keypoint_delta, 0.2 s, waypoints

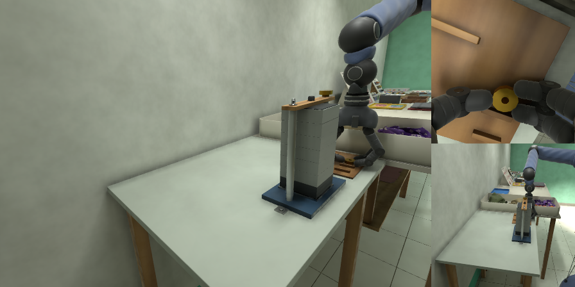R 392 276 620, 0 100 0, 88 0 -48, 22, tips 0 -23 159, 15 21 160, -15 21 160. Camera 286, -2 29 96, 100 6 0

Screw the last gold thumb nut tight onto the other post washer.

R500502500503499499495500502t500498500i500495500m500501500
